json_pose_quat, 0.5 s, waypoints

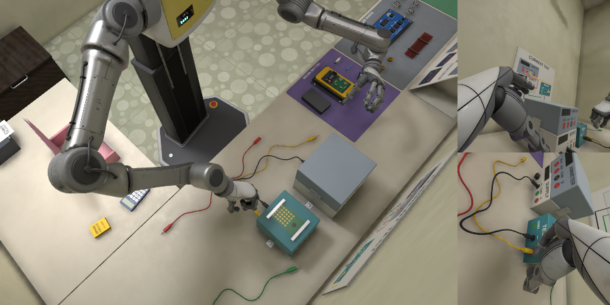R 538 -349 93, 20 -34 -92, 60 79 -16, 11, tips 16 31 123, 18 70 124, 7 47 80, -11 43 72. L 652 156 167, -10 -95 -30, -68 29 -67, 104, tips 9 10 133, 25 -112 135, 6 -113 135, -11 -113 131. Camera 758 -590 1234, -30 30 -91, 81 59 -7
{"right": {"position": [0.538, -0.349, 0.093], "rotation": [0.149, 0.298, 0.933, -0.133], "gripper": 0.011, "thumb": [0.016, 0.031, 0.123], "index": [0.018, 0.070, 0.124], "middle": [0.007, 0.047, 0.080], "ring": [-0.011, 0.043, 0.072]}, "left": {"position": [0.652, 0.156, 0.167], "rotation": [0.255, 0.271, -0.761, 0.532], "gripper": 0.104, "thumb": [0.009, 0.010, 0.133], "index": [0.025, -0.112, 0.135], "middle": [0.006, -0.113, 0.135], "ring": [-0.011, -0.113, 0.131]}}

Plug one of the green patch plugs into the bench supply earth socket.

{"right": {"position": [0.569, -0.411, 0.092], "rotation": [0.039, 0.518, 0.851, -0.077], "gripper": 0.010, "thumb": [0.017, 0.031, 0.123], "index": [0.018, 0.070, 0.123], "middle": [0.006, 0.047, 0.080], "ring": [-0.011, 0.043, 0.071]}, "left": {"middle": [0.007, -0.113, 0.135]}}
